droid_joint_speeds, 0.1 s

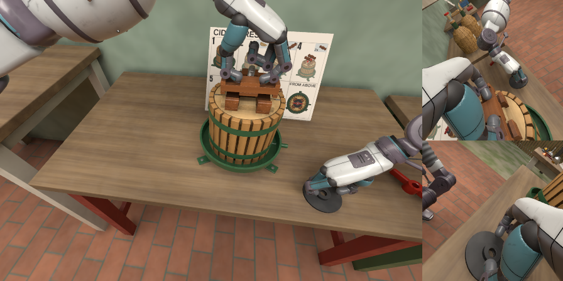R joints -12 85 32 129 111 -58 -63, 452 -335 23, 0 2 -100, 4 100 2, 30, tips 24 23 134, 24 93 136, 9 54 93. L joints 123 27 -69 105 110 -76 -22, 600 -113 285, -7 0 -100, 21 98 -1, 20, tips 24 -30 134, 25 -84 136, 9 -55 78. Torso joints 280. Base. Camera 254 -5 505, 64 -4 -76, -7 -100 0

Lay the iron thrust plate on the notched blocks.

[0.00, -0.01, 0.01, 0.01, -0.01, -0.01, 0.01, 0.74, 0.000, 0.000, 0.000, 0.000, 0.000, 0.000, 0.000, 0.000, 0.000, 0.05, 0.00, -0.02, 0.07, -0.10, 0.02, 0.04, 0.96, 0.000, 0.000, 0.000, 0.000, 0.000, 0.000, 0.000, 0.000, 0.000, 0.000, 0.000, 0.000, 0.00]
